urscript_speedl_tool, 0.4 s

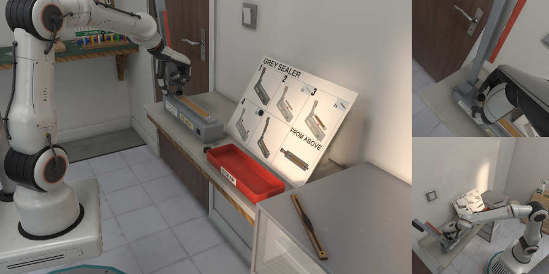R -131 483 1319, 0 100 3, 73 -2 68, 25, tips 23 35 176, 22 102 178, 9 62 106, -14 57 94, -31 55 85. Base. Camera 592, 0 47 88, 100 0 0

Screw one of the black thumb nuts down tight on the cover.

speedl(in_tool([-0.051, 0.005, -0.001, 0.00, 0.00, 0.00]), a=5)
rq_move(207)
set_thumb([-0.002, -0.003, 0.000])
set_index([-0.001, -0.003, 0.001])
set_middle([0.000, 0.000, 0.000])
set_ring([0.000, 0.000, 0.000])
set_little([0.000, 0.000, 0.000])
set_base([0.000, 0.001, 0.002])
